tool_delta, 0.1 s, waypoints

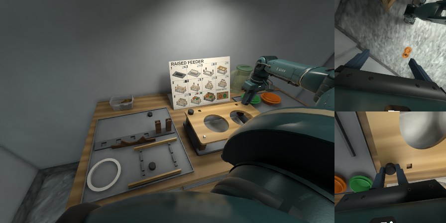R 442 412 543, 1 100 -1, -96 1 -29, 29. L -459 258 -135, 0 100 1, 69 1 -72, 110. Base. Head -34 42. Camera 536, 0 67 74, 100 0 0

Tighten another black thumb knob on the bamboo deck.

R500501499500500499471 B500500500 E503500
